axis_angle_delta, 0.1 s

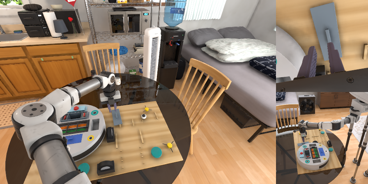R 827 -97 85, -4 0 -100, -11 -99 1, 22. Base. Camera 250 -33 656, 73 -30 -61, -37 -93 0

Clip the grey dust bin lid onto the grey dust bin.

position: -0.2 -1.4 -1.7; rotation: -0.25 0.12 0.96 0.3
base: 0.0 0.0 0.0
